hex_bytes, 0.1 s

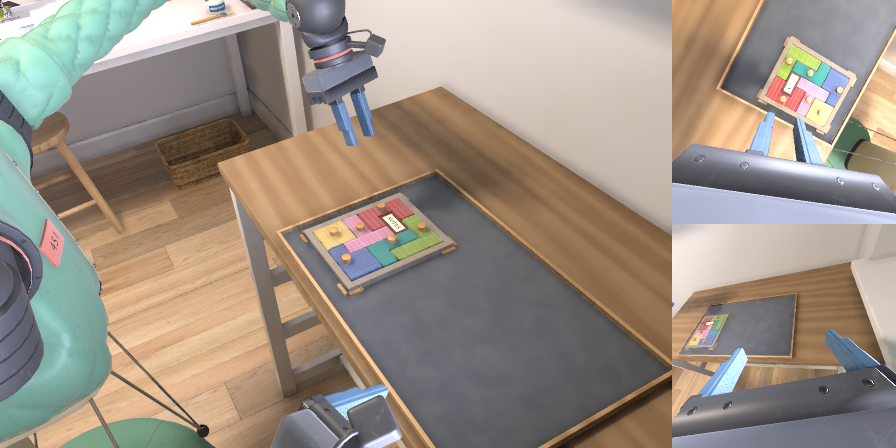R 28 459 276, 63 52 58, 65 6 -76, 110. L -13 534 888, 24 94 -25, -74 0 -68, 28. Camera 1460, -6 63 78, 100 9 0

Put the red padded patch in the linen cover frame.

8008008008008008000008007FB7F9800800800BFA
